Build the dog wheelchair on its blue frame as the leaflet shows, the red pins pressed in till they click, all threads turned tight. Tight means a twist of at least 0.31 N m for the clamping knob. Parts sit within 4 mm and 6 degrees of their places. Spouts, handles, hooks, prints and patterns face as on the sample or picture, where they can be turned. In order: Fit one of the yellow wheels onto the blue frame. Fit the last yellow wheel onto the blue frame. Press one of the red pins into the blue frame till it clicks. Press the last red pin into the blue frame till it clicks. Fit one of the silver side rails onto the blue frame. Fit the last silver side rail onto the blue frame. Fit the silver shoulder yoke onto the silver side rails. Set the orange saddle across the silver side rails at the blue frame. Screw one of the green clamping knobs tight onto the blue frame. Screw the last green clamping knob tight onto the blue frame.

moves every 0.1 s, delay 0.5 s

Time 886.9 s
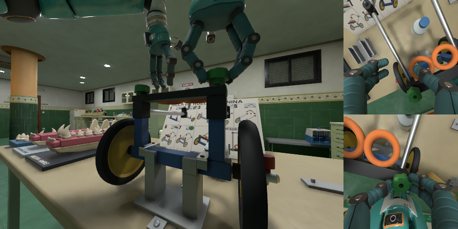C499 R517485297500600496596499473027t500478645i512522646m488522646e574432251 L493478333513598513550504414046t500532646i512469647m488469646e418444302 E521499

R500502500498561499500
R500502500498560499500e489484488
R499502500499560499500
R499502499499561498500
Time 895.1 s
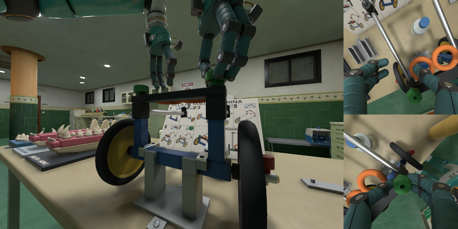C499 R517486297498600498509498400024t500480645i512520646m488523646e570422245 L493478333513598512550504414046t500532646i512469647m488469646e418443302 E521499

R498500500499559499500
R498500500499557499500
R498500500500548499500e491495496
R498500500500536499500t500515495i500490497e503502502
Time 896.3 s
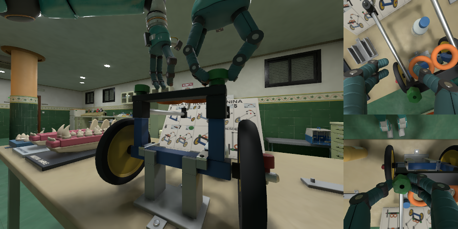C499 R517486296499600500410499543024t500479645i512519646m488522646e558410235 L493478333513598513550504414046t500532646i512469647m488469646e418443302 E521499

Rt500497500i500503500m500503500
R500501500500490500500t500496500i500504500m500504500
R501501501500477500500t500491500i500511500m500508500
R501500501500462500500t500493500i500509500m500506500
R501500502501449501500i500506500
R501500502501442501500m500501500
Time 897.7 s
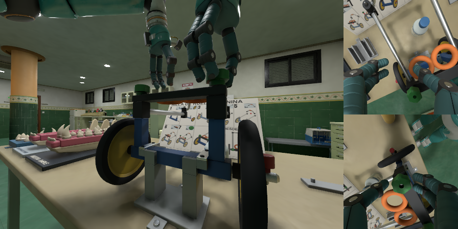C499 R517486297498600500427499432045t500468645i512531647m488531647e569419242 L493478333513598513550504414046t500532646i512469647m488469646e418443302 E521499

R499500500500440501500
R499500499501440502500e505512507
R499500498501440502500
R499500498501440501500
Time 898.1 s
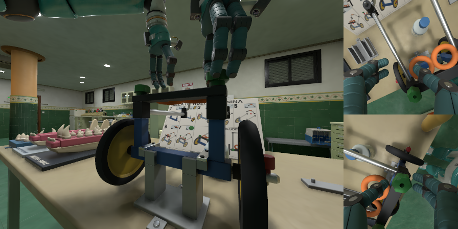C499 R517486297498600499507499400046t500468645i512531647m488531647e573426247 L493478333513598513550504414046t500532646i512469647m488469646e418443301 E521499

R499500499501440501500
R500500499501440501500e503512506
R500500498501440501500
R500500498500440501500
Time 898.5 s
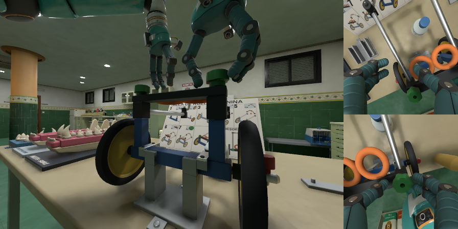C499 R516486297498600498582500442046t500468645i512531647m488531647e575433251 L493478333513598512550504414046t500532646i512469647m488469646e418443302 E521499

R501501498500441501500
R502500499501441501500e503510504
R502500499501440501500
R502500499501440501500
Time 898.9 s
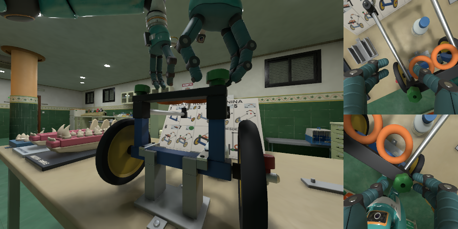C499 R516486297499600498596501527046t500468645i512531647m488531647e577438255 L493478333513598513550504414046t500532646i512469647m488469646e418443302 E521499

R501501500500441501500e502511504
R501500500500450501500e501499499
R501500500500462501500
R501500500501478500500
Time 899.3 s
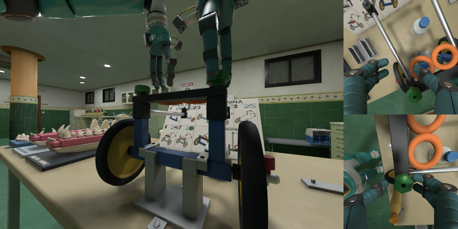C499 R516486296500600499541501591046t500468645i512531647m488531647e578444257 L493478333513598512550504414046t500532646i512469647m488469646e418443301 E521499

R500501500500492500500e500499500
hold
hold
hold
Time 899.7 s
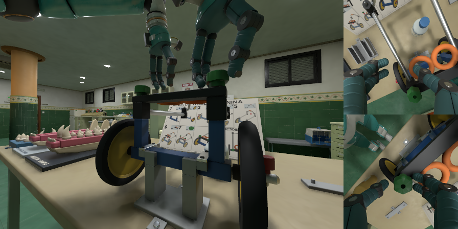C499 R517486296500600499460501592046t500468645i512531647m488531647e579447258 L493478333513598513550504414046t500532646i512469647m488469646e418443301 E521499

hold
R500500501t500505500i500495500m500495500
R500499501
Rt500505500i500495500m500495500
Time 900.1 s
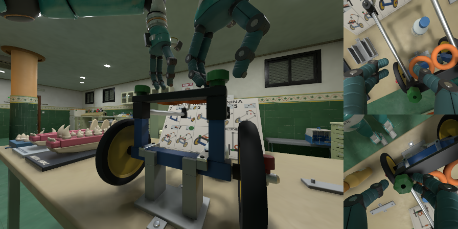C499 R517486296500600499443500582046t500468645i512531647m488531647e579447258 L493478333513598512550504414046t500532646i512469647m488469646e418443302 E521499

Rt500505500i500495500m500495500
R500500500t500505500i500495500m500495500
R500500500500502500500t500505500i500495500m500500499
R500500500500512500500t500505500i500500499m500501500
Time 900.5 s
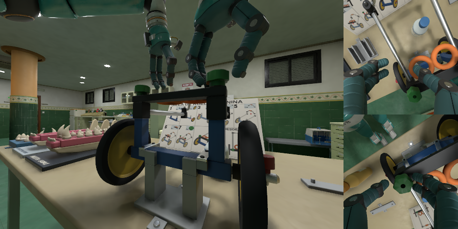C499 R517486296500600500443500582042t500470645i512529647m488529647e579446258 L493478333513598513550504414046t500532646i512469647m488469646e418443302 E521499

R500500499500525500500t500502500i500501500
R499500499500541499500t500505498i500495499m500494499
R498500500499553499500t500510496i500489497m500489497
R498500501499559499500t500515494i500484496m500485496e497486494
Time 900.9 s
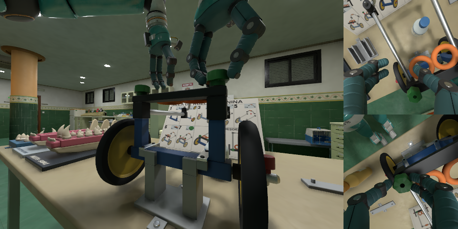C499 R517486296500600500443500582032t500475645i512524647m488526647e579446258 L493478333513598513550504414046t500532646i512469647m488469646e418443302 E521499

R499500500499560499500i500486496m500488497
R499500500500560498500t500515494i500486496
R499500500500560498500
R499500501499560499500e496485492
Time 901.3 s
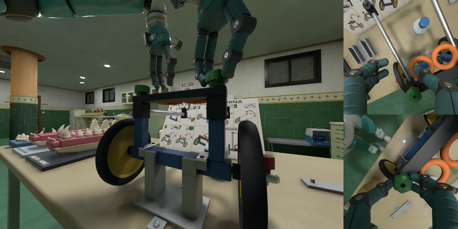C499 R517486296500600499485501599028t500479645i512524647m488525647e578445257 L493478333513598513550504414046t500532646i512469647m488469646e418443302 E521499

R499500501499561499500
R500500501499561499500
R500500501499560499500
R500500501500560499500e495486492
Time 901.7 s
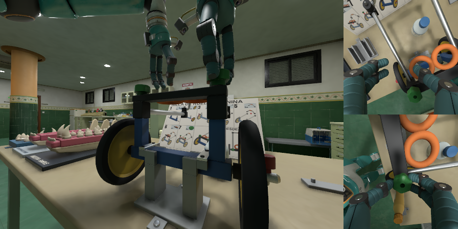C499 R516486296501600499567501574026t500479645i512522646m488523646e577439255 L493478333513598512550504414046t500532646i512469647m488469646e418443302 E521499

R500500500500560499500
R500500500499560499500
R501500501499560499500e493485491
R501500501499560499500 Le501501501
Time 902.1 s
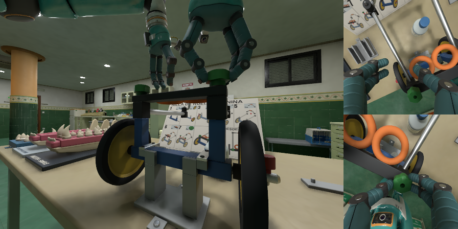C499 R516486297500600498600501505026t500479645i512522646m488522646e575433252 L493478333513598513550504414046t500532646i512469647m488469646e418443302 E521499

R501500500499560499500e491484489
R501500500499560499500
R501499500499560498500
R500500499499560499500
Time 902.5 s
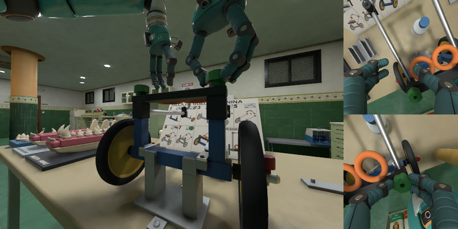C499 R516486297498600498559499419026t500479645i512522646m488523646e573428249 L493478333513598512550504414046t500532646i512469647m488469646e418443302 E521499

R500500499499560499500e485483486
R500500499499560499500
R499500499499560499500
R499500499499559499500
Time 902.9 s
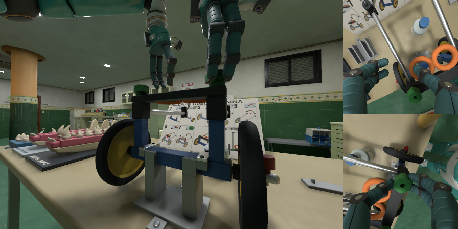C499 R517486297498600499474498403026t500479645i512522647m488523646e570421244 L493478333513598513550504414046t500532646i512469647m488469646e418444302 E521499

R498500499499557499500
R498500499499548499500e489494495
R498500499499535499500e502501501
R499500500500518500500
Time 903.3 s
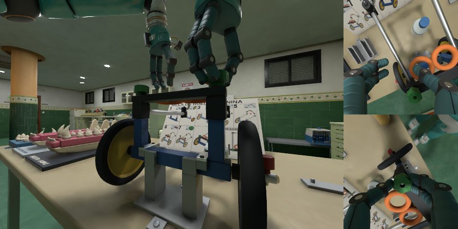C499 R518486297498600500409498459026t500479645i512522647m488522646e564414239 L493478333513598512550504414046t500532646i512469647m488469646e418444302 E521499

R499500501500506500500
hold
hold
R500500500t500508498i500494498m500495499
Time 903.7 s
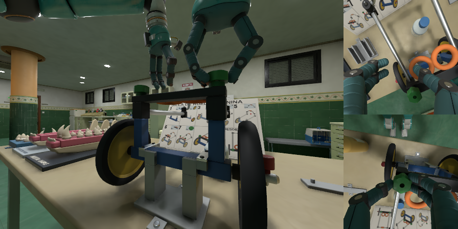C499 R518486297499600500404499528026t500479645i512521646m488522646e557410235 L493478333513598513550504414046t500532646i512469647m488469646e418444302 E521499

Rt500501500i500500501m500500501
Rt500499500i500502500m500502500
R500500500500497500500t500497500i500503500m500503500
R500501500500487500500t500497499i500504499m500504499
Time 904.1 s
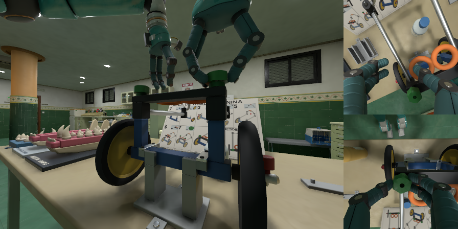C499 R518486297499600500410499544026t500478645i512521646m488522646e558411235 L493478333513598513550504414046t500532646i512469647m488469646e418444302 E521499

R500501501500475500500t500493500i500508500m500508500
R500500501500459501500t500493500m500508500
R500499502501447501500
R501500502501442501500i500502500m500502500
R500500502501440501500
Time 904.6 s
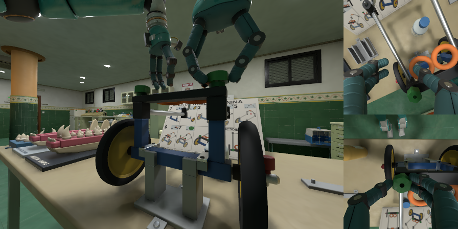C499 R518486297499600500408499540031t500476645i512524647m488524647e558411235 L493478333513598513550504414046t500532646i512469647m488469646e418444302 E521499

R499500501501440501500m500499500
R498500501501440501500
R498500501501440501500e508515512
R498500500500440501500
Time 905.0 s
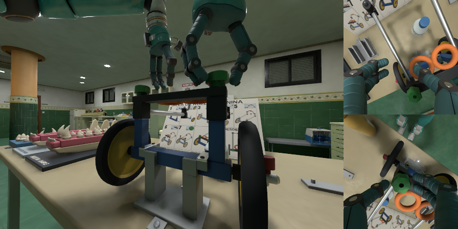C499 R518486297498600500403498477045t500469645i512531647m488532647e564415239 L493478333513598513550504414046t500532646i512469647m488469646e418444302 E521499

R498500499500440501500
R498501499501440501500e505513509
R499500499501440502500
R499500498501440502500
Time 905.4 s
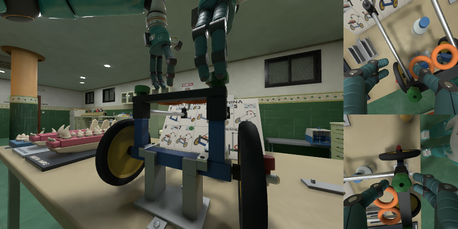C499 R517486298498600499457498410045t500468645i512531647m488531647e570422244 L493478333513598513550504414046t500532646i512469647m488469646e418444302 E521499

R500500498501441501500
R500500498501440501500e504512507
R499500498500440501500
R499500498500440501500
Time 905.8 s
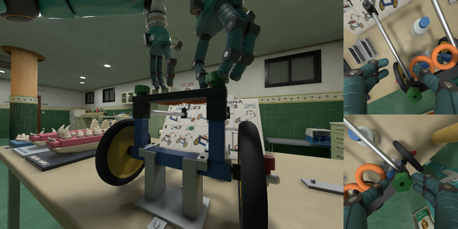C499 R516486297498600498543499410045t500468645i512531647m488531647e573428249 L493478333513598512550504414046t500532646i512469647m488469646e418444302 E521499

R501500499501440501500
R502501499501440501500e504510504
R502501499501440501500
R501500499501440501500
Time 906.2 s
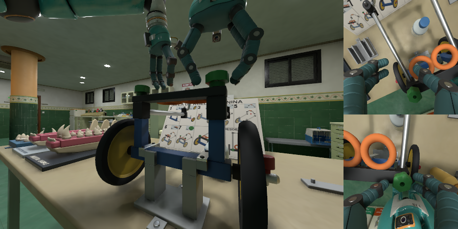C499 R516486297499600498597501476045t500468645i512531647m488531647e576434252 L493478333513598512550504414046t500532646i512469647m488469646e418443302 E521499

R502500499500440501500
R502500500500440501500
R502500500500440501500e502511504
R502500500501442501500
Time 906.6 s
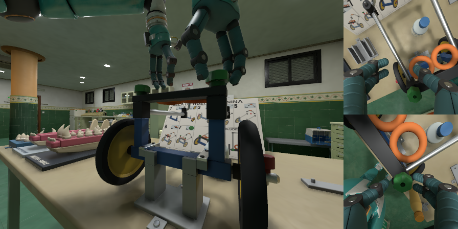C499 R516486296500600498580501560045t500468645i512531647m488531647e577440255 L493478333513598513550504414046t500532646i512469647m488469646e418444302 E521499

R501500500501453501500e502498498
R501501501500466501500
R500499501500481500500
hold
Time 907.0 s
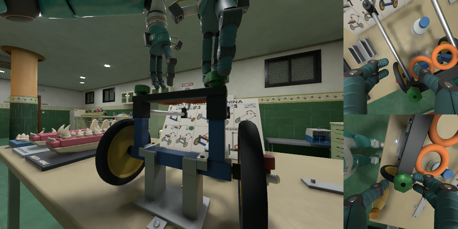C499 R517486296500600499504501600045t500468645i512531647m488531647e579446258 L493478333513598513550504414046t500532646i512469647m488469646e418444302 E521499

hold
hold
R499500500t500504501i500495500m500495500
R498500500500500501500
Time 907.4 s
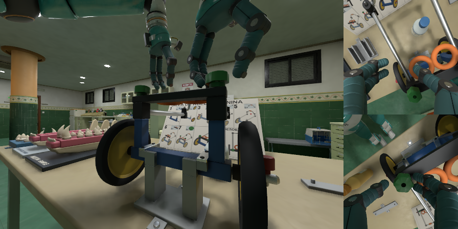C499 R518486296499600500444500583045t500468645i512531647m488531647e579447258 L493478333513598513550504414046t500532646i512469647m488469646e418444302 E521499

Rt500504500i500495500m500495500
Rt500506500i500495500m500495500
Rt500506500i500495500m500495500
R500500500499502500500i500495500m500495500
R500500500499512499500t500505500i500495500m500501500e499494498
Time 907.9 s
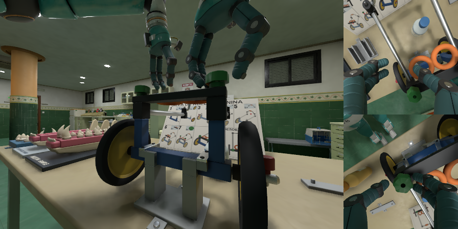C499 R517486296500600500443500582042t500470645i512529647m488529647e579447258 L493478333513598513550504414046t500532646i512469647m488469646e418444302 E521499

R500501500500526499500t500506500i500500499m500501500
R500501499500542499500t500501500i500499500m500498500
R500500499499553499500t500506497i500494498m500492498
R499500500499558499500t500511495i500488496m500487496
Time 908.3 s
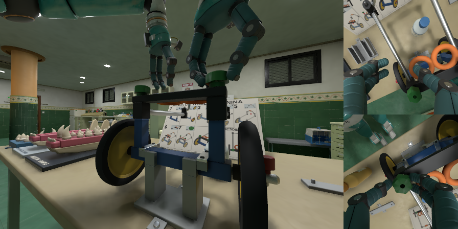C499 R517486296499600500443500582031t500476646i512524647m488525647e579448258 L493478333513598513550504414046t500532646i512469647m488469646e418444302 E521499

R499500501499560499500t500515493i500485495m500484495e497485493
R499500500500561499500t500515494
R499500500500560499500t500512496i500489498m500488497
R499499500499560499500t500514495i500488497m500487496
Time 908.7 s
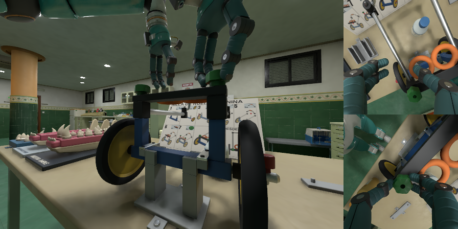C499 R517486296500600499485501599028t500479646i512524647m488526647e579444257 L493478333513598513550504414046t500532646i512469647m488469646e418444302 E521499

R500499501499560499500m500486496e495486493
R500500501499560499500t500510497i500492498m500490498
R499500501499560499500
R499500501499560499500t500510496m500490497e493485492
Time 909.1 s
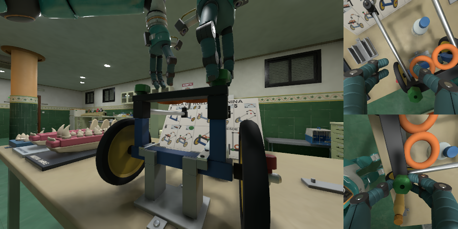C499 R516486296500600499559501581025t500480645i512521646m488523646e577439255 L493478333513598512550504414046t500532646i512469647m488469646e418443302 E521499

R499500501499560499500t500512495i500490497m500488496
R499500500500560499500t500513495i500489497m500487496
R499500500499560499500t500512496i500490497m500488496
R499500500499560499500t500513495i500489496m500487496e491484490 Le500499500
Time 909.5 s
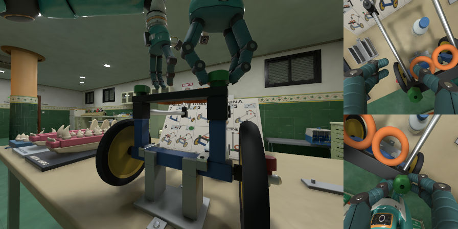C499 R516487297499600498600501495025t500480645i512521646m488524647e576434252 L493478333513598513550504414046t500532646i512469647m488469646e418444302 E521499

R499500500499560499500t500515495i500487496m500486496
R499500500499560499500
R499500500499560499500
R498500500499560499500e485484489
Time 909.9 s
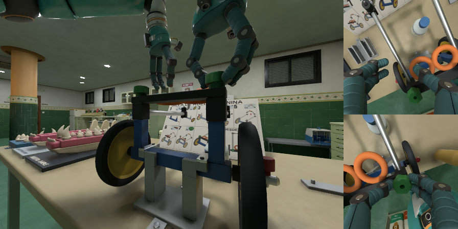C499 R517487297499600498559500419025t500480645i512521647m488524647e573428248 L493479333513598512550504414046t500532646i512469647m488469646e418444301 E521499

R498500500499560499500
R498500500499560498500
R497500500499560499500
R497500500500560499500
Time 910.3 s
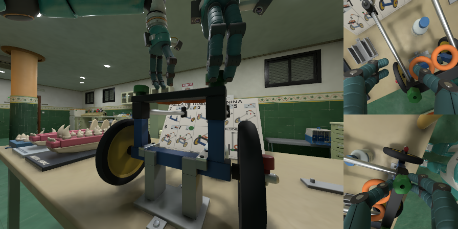C499 R517487297498600499474498403025t500480645i512521647m488524647e570422244 L493478333513598513550504414046t500532646i512469647m488469646e418443302 E521499

R497500500500558499500
R498500500499547499500e489494495
R498500500499534500500e501501501
R499500500500519500500t500516494i500489497
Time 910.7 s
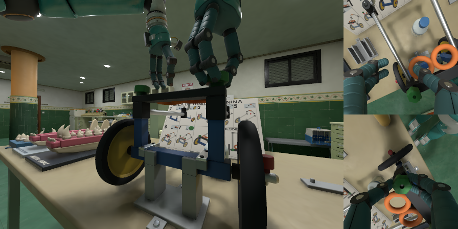C499 R518486297499600499409498459025t500480645i512520646m488523647e564415239 L493478333513598513550504414046t500532646i512469647m488469646e418443302 E521499

hold
hold
Rt500511496i500493498m500491497
Rt500508497i500495498m500493498
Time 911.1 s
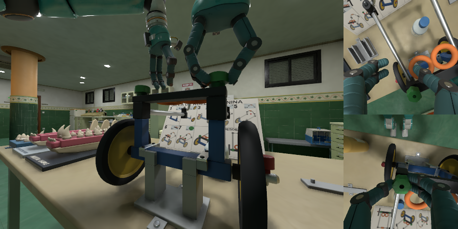C499 R518487296499600500406500533025t500479646i512520646m488523647e557411235 L493478333513598513550504414046t500532646i512469647m488469646e418443302 E521499

Rt500503499i500498499m500498499
R500500500t500499500i500501500m500501500
Rt500498500i500502500m500502500
R500500500500498500500t500497500i500503500m500503500
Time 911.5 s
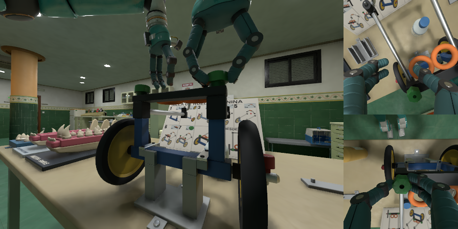C499 R517486296499600500410499543025t500479646i512520647m488523647e558411235 L493478333513598513550504414046t500532646i512469647m488469646e418443302 E521499

R500500500500488500500t500496500i500504500m500504500
R501500501500476501500t500491500i500509500m500507500
R501500501500461501500m500505500
R501500502501449501500
R501500502501444501500i500502500
R500500502501443501500
R499500501501443501500
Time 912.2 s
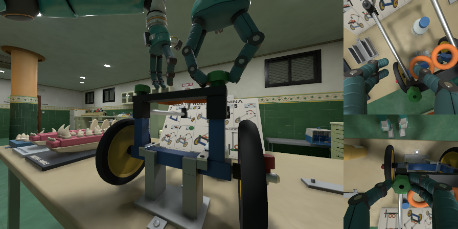C499 R517486296499600500407499536032t500475646i512524647m488526647e559411236 L493478333513598513550504414046t500532646i512469647m488469646e418443302 E521499

R499501501501443501500
R499500501501442501500
R499500501501442501500e507513510
R498500501501443501500 Le500502501
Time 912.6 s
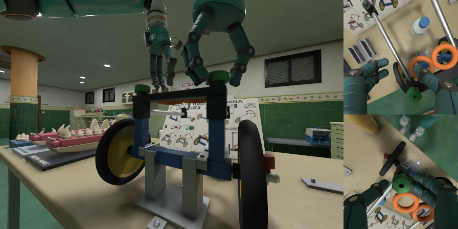C499 R518486297498600500402498479046t500468646i512531647m488531647e566416240 L493478333513598513550504414046t500532646i512469647m488469646e418443302 E521499

R498500500501443501500
R499502500500443501500
R499499499501442501500e504512508
R498500498501442501500
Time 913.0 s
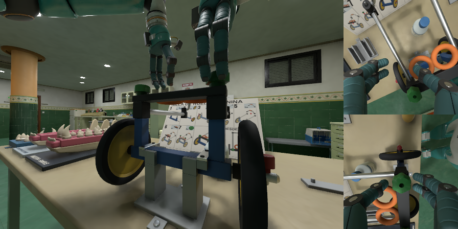C499 R517486298498600499461498408046t500468646i512531647m488531647e571423245 L493478333513598513550504414046t500532646i512469647m488469646e418443302 E521499

R498500498501443501500
R499501499500443501500e503512507
R500500499501442501500
R500500498501442501500
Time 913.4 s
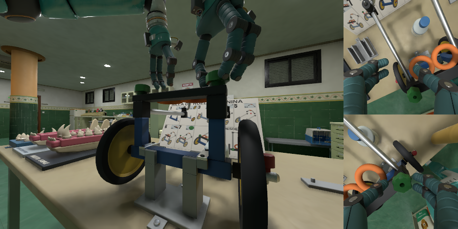C499 R517486298498600498533499406046t500468646i512531647m488531647e574429250 L493478333513598512550504414046t500532646i512469647m488469646e419443302 E521499

R500500498501443501500
R500500498501443501500e502511506
R501500499500445501500
R501500499500454501500
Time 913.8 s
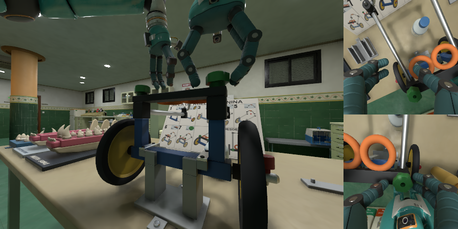C499 R516486297499600498596501473046t500468646i512531647m488531647e576435253 L493478333513598512550504414046t500532646i512469647m488469646e418443302 E521499

R501500500500467501500
R501500499500482500500
hold
hold
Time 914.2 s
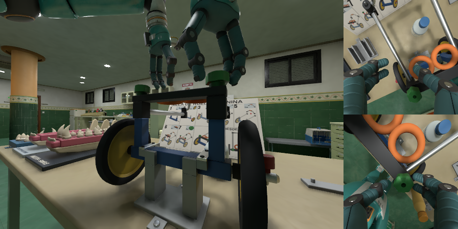C499 R516486296499600499584501555046t500468646i512531647m488531647e577440256 L493478333513598513550504414046t500532646i512469647m488469646e418443302 E521499

hold
R500500501501492501500t500506500i500495500m500494500
R500500501501484501500
R501500500500481501500t500506500i500495500
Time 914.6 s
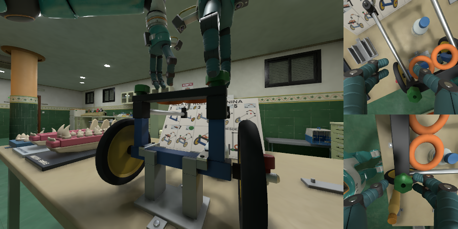C499 R516486296500600498547502588046t500468646i512531647m488531647e578444257 L493478333513598513550504414046t500532646i512469647m488469646e418443302 E521499

R500500499500481500500t500506500i500495500m500494500e501501500
R500500500500481500500t500506500i500495500m500499500
R500500500500484500500t500506500i500499500
R499500500500500500500t500506500
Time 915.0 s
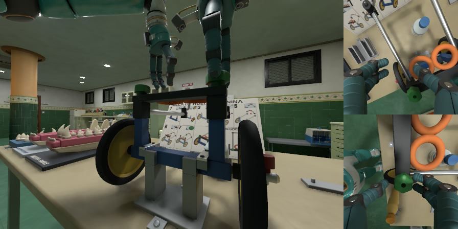C499 R516486296499600499542501591045t500468646i512530647m488530647e578444257 L493478333513598513550504414046t500532646i512469647m488469646e418443302 E521499

R499501500500519500500t500507498i500494498m500493498
R499501500500538500500t500517492i500483494m500482494
R498500501500550499500t500527486i500474491m500473490
R498500501499555499500t500530484i500473490m500473490e496486494
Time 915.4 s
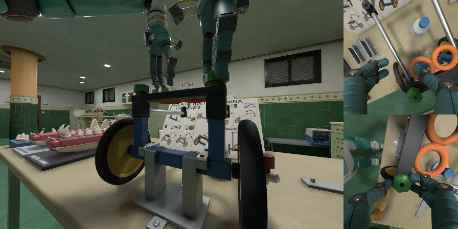C499 R517486296499600499515501599030t500476646i512524647m488524647e579445258 L493478333513598512550504414046t500532646i512469647m488469646e418443302 E521499

R498499501499556499500
R498499501500556499500
R499500501500555499500
R499499501499555499500
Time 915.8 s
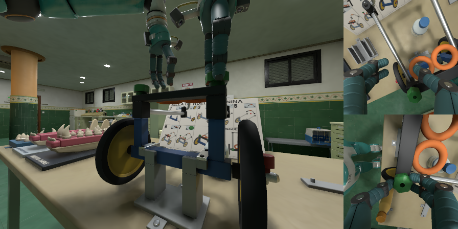C499 R517486296499600499537501593026t500480645i512524646m488523646e579444257 L493477333513598513550504414046t500532646i512469647m488469646e418443302 E521499

R499499501499556499500e494485493
R499499501499556499500
R500499501500554499500
R501499501500545499500
